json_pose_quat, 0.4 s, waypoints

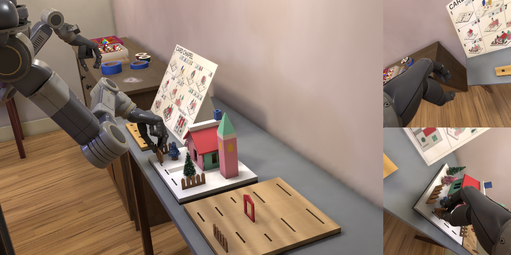R 430 -26 50, 3 -42 -91, 100 3 2, 0, tips 15 41 125, 24 54 125, 6 54 126, -10 43 56, -22 42 51. L 333 471 223, 0 1 -100, -91 -42 0, 28, tips 15 -25 124, 24 -68 125, 6 -68 125, -10 -40 66, -21 -39 59. Base. Camera 136 -1258 635, 30 87 -39, 93 -36 -9
{"right": {"position": [0.430, -0.026, 0.050], "rotation": [0.164, 0.683, 0.697, -0.143], "gripper": 0.000, "thumb": [0.015, 0.041, 0.125], "index": [0.024, 0.054, 0.125], "middle": [0.006, 0.054, 0.126], "ring": [-0.010, 0.043, 0.056], "little": [-0.022, 0.042, 0.051]}, "left": {"position": [0.333, 0.471, 0.223], "rotation": [0.002, -0.843, 0.538, 0.003], "gripper": 0.028, "thumb": [0.015, -0.025, 0.124], "index": [0.024, -0.068, 0.125], "middle": [0.006, -0.068, 0.125], "ring": [-0.010, -0.040, 0.066], "little": [-0.021, -0.039, 0.059]}, "base": [0.000, 0.000, 0.000]}

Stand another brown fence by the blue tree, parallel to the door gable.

{"right": {"position": [0.429, -0.027, 0.048], "rotation": [0.154, 0.689, 0.696, -0.130], "thumb": [0.017, 0.055, 0.120], "index": [0.022, 0.048, 0.122], "middle": [0.006, 0.046, 0.122], "ring": [-0.011, 0.042, 0.056]}, "left": {"thumb": [0.015, -0.026, 0.124]}}
